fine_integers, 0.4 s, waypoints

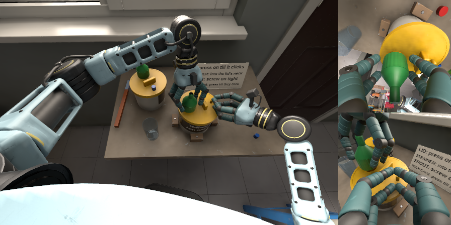R 453 -83 150, 46 81 -37, 87 -50 0, 0, tips 19 -8 130, 19 5 130, -19 8 131, -19 -5 131. L 427 13 158, -28 -19 -94, 58 -81 -1, 52, tips 19 34 131, 19 -34 131, -19 -34 131, -19 34 131. Base. Camera 119 15 580, 51 11 -85, 21 -98 0
45252,-8314,15034,-19143,-11134,-13045,0,1854,-773,13031,1857,541,13040,-1857,811,13136,-1857,-529,13138,42722,1313,15773,28586,9155,-5051,5209,1862,3425,13090,1857,-3404,13124,-1857,-3418,13066,-1857,3429,13078,0,0,0

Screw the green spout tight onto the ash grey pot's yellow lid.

45322,-8349,14664,-19203,-11152,-12983,0,1854,-512,12964,1857,202,12879,-1857,257,12937,-1857,162,12872,42655,1196,16041,29704,9491,-661,5196,1858,3419,13094,1857,-3393,13132,-1857,-3463,13066,-1857,3462,13078,12,-17,-1
